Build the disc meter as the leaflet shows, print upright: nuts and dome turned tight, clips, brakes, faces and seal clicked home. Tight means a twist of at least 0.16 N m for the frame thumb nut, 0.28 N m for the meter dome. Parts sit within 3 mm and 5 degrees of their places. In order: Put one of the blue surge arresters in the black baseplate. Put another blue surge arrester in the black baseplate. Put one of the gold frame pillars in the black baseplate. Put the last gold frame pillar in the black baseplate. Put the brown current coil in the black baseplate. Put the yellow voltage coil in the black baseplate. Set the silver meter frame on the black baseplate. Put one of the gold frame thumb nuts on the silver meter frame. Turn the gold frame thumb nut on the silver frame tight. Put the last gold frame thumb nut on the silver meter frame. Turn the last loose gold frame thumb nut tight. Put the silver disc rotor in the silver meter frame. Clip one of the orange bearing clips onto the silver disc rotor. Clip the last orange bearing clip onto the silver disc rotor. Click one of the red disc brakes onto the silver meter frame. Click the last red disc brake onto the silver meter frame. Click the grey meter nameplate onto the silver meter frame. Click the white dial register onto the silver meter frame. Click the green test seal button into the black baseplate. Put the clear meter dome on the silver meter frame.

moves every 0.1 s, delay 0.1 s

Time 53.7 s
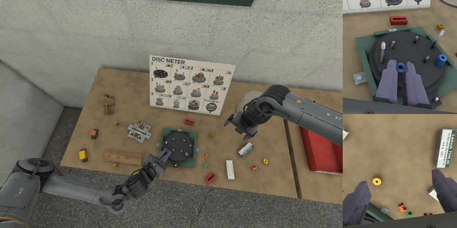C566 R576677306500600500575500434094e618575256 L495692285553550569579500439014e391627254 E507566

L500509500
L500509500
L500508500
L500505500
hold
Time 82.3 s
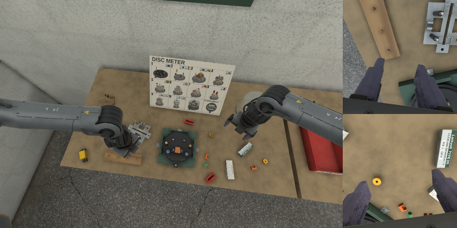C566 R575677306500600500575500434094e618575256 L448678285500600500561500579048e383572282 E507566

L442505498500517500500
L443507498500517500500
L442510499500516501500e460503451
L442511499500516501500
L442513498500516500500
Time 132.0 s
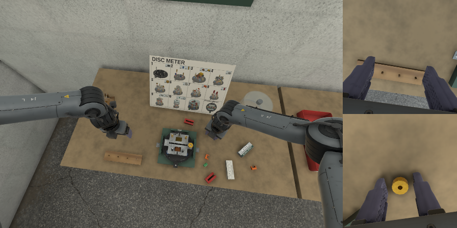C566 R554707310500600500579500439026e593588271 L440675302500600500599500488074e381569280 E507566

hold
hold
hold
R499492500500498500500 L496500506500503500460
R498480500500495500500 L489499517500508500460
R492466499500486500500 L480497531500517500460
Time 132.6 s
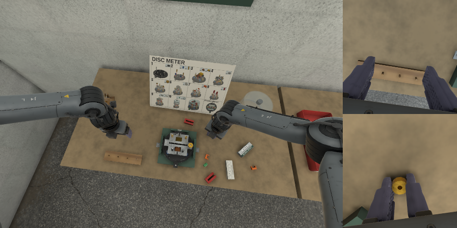C566 R554705309500600500581500441022e595585271 L439675304500600500599500484074e380568279 E507566

R482453497500474500500 L473495543500527500500
R471449494500463500500 L467495551500535500500e505488504
R463453492499457500500 L465497554500540500461
R458460490499454500500 L465500554501542500500
R455466489499453500500e470469512 L465503552501542500500e517505512
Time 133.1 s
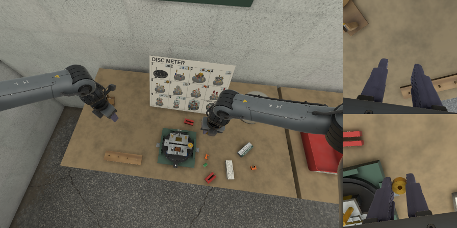C566 R542683307500600500600500491022e593570275 L424674327500600499577499437034e382565281 E507566

R451473488500453500500e464473512 L467504551500539500500e522512515
R448480487500453500500e459479511 L469506547500533500500e527515516
R445488487500453500500e453485510 L474505539501525500500e527513515
R443497487500453500500 L481504528501517501500e523515511
R445509486499457501500 L489503516501509501500
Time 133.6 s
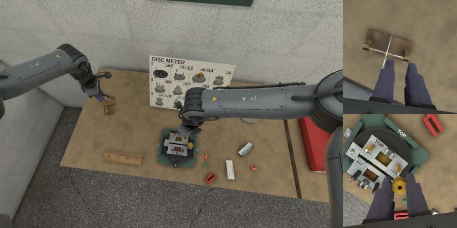C566 R511669300500600500561499579022e565556282 L406676355500600499519499402020e398571290 E507566

R452519488500464501500
R466524492500474501500
R484524496500485500500 L500500500500500500500
R496516499500493500500
R500507500
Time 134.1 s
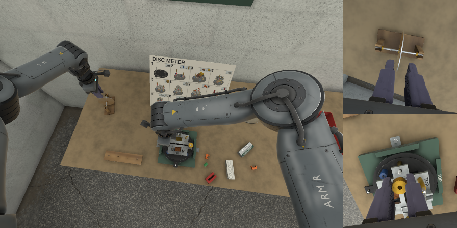C566 R492679295500600499513501599022e548563283 L404676357500600500514500401020e399572291 E507566

hold
hold
hold
R500505500
R500510500501501500500e501511501
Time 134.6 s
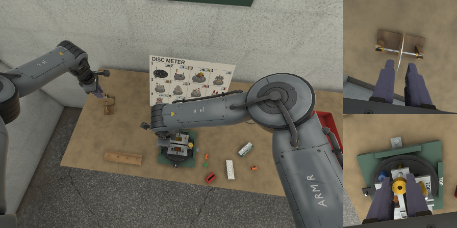C566 R492681295500600500513500599022e548564283 L404676357500600500514500401020e399572291 E507566

R500511500e502514501
R500509501e502512500
R500508501e500509500
R500508500e499508500
hold
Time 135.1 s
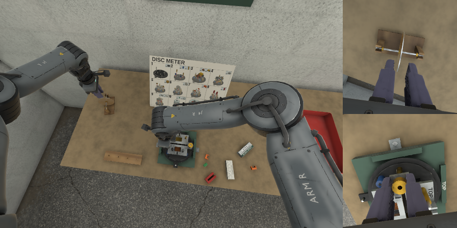C566 R492686295500600500513500599022e548570283 L404676357500600500514500401020e399572291 E507566

hold
hold
R500501500500523500500
R500501500500545500500
R500501500500553500500
R500501500500554500500
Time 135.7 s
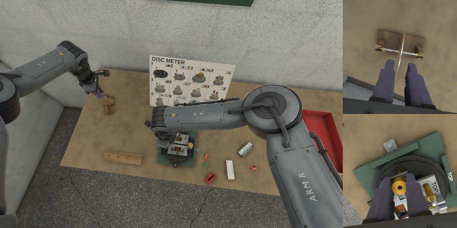C566 R492686295500600500545500589022e551573283 L404676357500600500514500401020e399572291 E507566

R500501500500554500500
R500501500500554500500
R500501500500554500500e506516497
R500501500500553500500
R500501500500553500500
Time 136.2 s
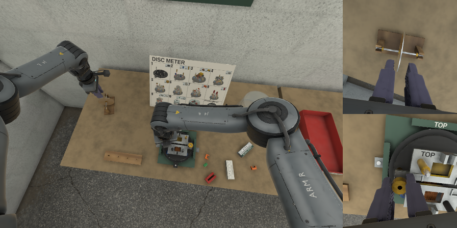C566 R492687295500600500600500507022e556584281 L404676357500600500514500401020e399572291 E507566

R500501500500553500500
R500501500500553500500e500506499
R500501500500553500500e500501500
R500501500500553500500e499500500
R500501500500554500500e497498501
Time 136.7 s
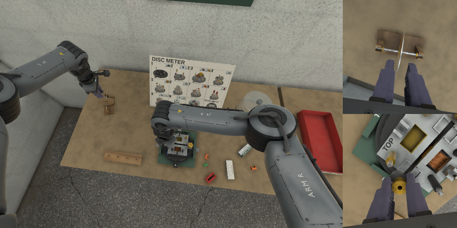C566 R492686295500600500559500419022e558589280 L404676357500600500514500401020e399572291 E507566

R500501500500553500500e499501500
R500501500500553500500e501504499
R500501500500554500500e501504499
R500501500500554500500e500500500
R500501500500553500500e500500500
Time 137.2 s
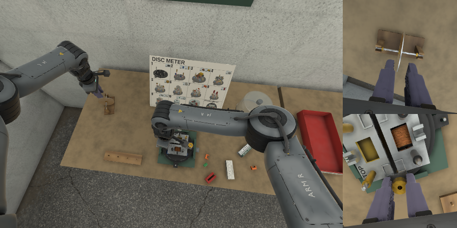C566 R493687295500600500461500408022e558590280 L404676357500600500514500401020e399572291 E507566

R500501500500553500510e500500500
R500501500500553500508
R500501500500550500500e502510497
R500501500500531500500
hold
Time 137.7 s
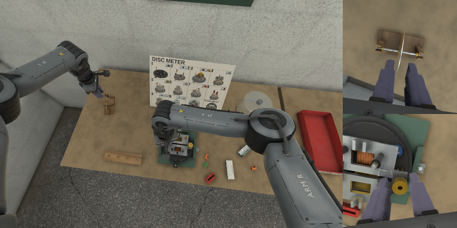C566 R493687295500600500401500489032e559592279 L404676357500600500514500401020e399572291 E507566

hold
hold
hold
hold
R500500500500476500500
R500500500500451500500
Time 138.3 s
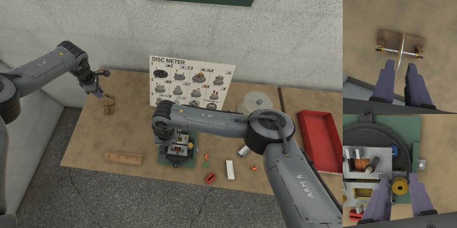C566 R493687295500600500403500477030e558591279 L404676357500600500514500401020e399572291 E507566

R499500500500443500500e494483505
R499500500499442500500
R500500500500442500500e493482504
R501500500500442500500
R501500500500443500500e489480504
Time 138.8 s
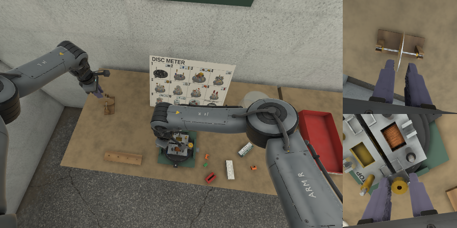C566 R492687295500600500467500406030e556584281 L404676357500600500514500401020e399573291 E507566

R500500500500443500500
R500500500500442500500
R500500500500443500500e489481501
R500500500500442500500
R500500501500442500500e492488500
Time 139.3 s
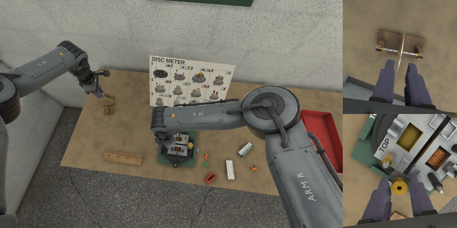C566 R492687295501600500577500436030e549571283 L404676357500600500514500401020e399572291 E507566

R500500500500443500500e496494500
R500499500500443500500e498496500
R500499500500442500500e499497500
R500500500500442500500e501501500
R500500500500442500500e501500500 Le501498501
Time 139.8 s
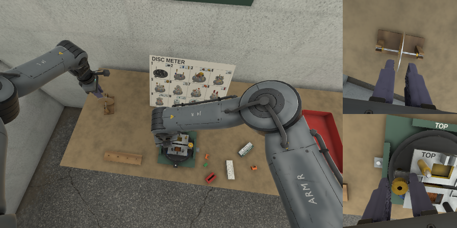C566 R492686295500600500595499530030e547568282 L404676357500600500514500401020e399572291 E507566

R500501500500442500500e499499500
R500501499500442500500e499499500
R499499500500442500500e499498500
R500500501500443500500e500501501 L500500501
R500500499500443500500e502503501
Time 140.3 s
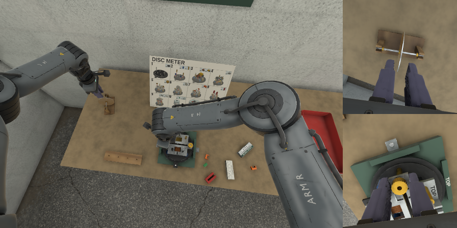C566 R492687295500600500505500600030e547568282 L404676357500600500514500401020e399572291 E507566

R500499500500442500500e501499500 Le500500500
R500500501500442500482e499498500 Le500501499
R500500500499442500500
R500500499500451500500e492490499
R500500500500491500500e505507501
